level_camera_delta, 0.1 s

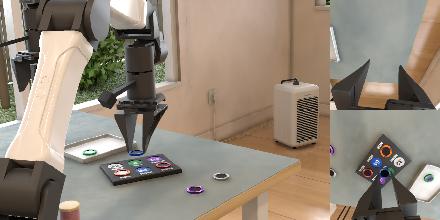R -72 329 996, -1 100 -2, -96 0 29, 29. L -353 264 1297, 2 100 0, -66 1 75, 75. Camera 375, -1 25 97, 100 5 0

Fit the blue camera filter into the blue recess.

R508496480501505499497
